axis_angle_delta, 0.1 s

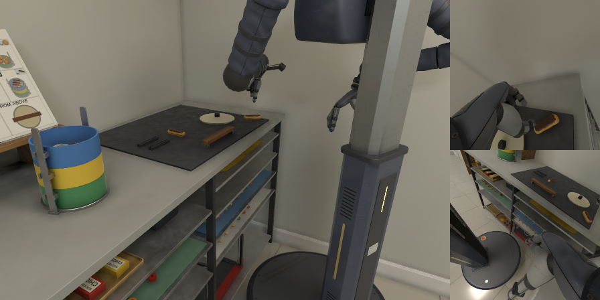R 118 -202 879, -38 7 -92, 63 74 -21, 96, tips 15 -12 123, 21 106 124, 4 106 125, -13 107 122, -28 104 102. L 553 -93 915, 18 -8 -98, -89 41 -20, 21, tips 15 -22 125, 15 -72 125, 6 -43 74, -10 -40 66, -21 -39 59. Base. Camera -576 800 1253, 77 -51 -39, -55 -84 0

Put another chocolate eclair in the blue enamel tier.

right position: 0.0 0.1 0.0; thumb: 0.0 0.0 0.0; index: 0.0 0.0 0.0; middle: 0.0 0.0 0.0; ring: 0.0 0.0 0.0; little: 0.0 0.0 0.0
left position: 0.1 -0.2 -2.0; rotation: -0.92 -0.32 -0.24 0.5; gripper: 2.1; thumb: 0.0 0.0 0.0; index: 0.0 0.0 0.0; middle: 0.0 0.0 0.0; ring: 0.0 0.0 0.0; little: 0.0 0.0 0.0
base: 0.0 0.0 0.0
